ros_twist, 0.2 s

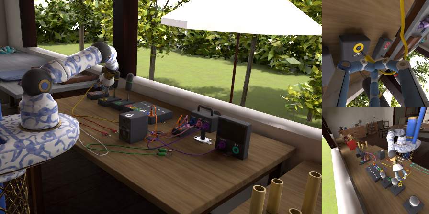R 656 448 873, 24 70 -68, 21 65 73, 1, tips 0 -9 130, 8 1 134, -8 2 134. Base. Camera -415 -1159 1376, 67 68 -31, 72 -69 5

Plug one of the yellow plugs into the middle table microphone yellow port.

twist: {linear: {x: 0.002, y: 0.003, z: -0.005}, angular: {x: 0.00, y: 0.00, z: 0.00}}
gripper: {position: 0.000}
thumb: {thumb_x: 0.000, thumb_y: 0.000, thumb_z: 0.000}
index: {index_x: 0.000, index_y: 0.000, index_z: 0.000}
middle: {middle_x: 0.000, middle_y: 0.000, middle_z: 0.000}
cmd_vel: {linear: {x: 0.000, y: 0.000}, angular: {z: 0.00}}
